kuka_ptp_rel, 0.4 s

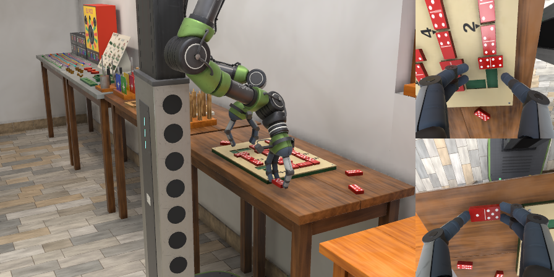R joints -10 -37 101 -41 -75 -67, 177 -275 845, 0 0 -100, -5 100 0, 50, tips 0 -33 145, 12 34 147, -12 34 147. L joints -34 -20 96 19 -108 28, 215 85 868, 5 -5 -100, -99 10 -6, 58, tips 0 38 145, 12 -37 147, -12 -37 147. Torso joints 834. Base. Camera -585 -1649 1452, 34 90 -29, 93 -36 -2

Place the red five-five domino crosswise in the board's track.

R: PTP_REL {A1 -25.94, A2 6.54, A3 -0.48, A4 8.35, A5 -18.30, A6 15.45}
R: GRIP(34.7)
L: PTP_REL {A1 15.44, A2 -4.01, A3 2.56, A4 -23.55, A5 -0.26, A6 -33.12}
L: GRIP(59.8)
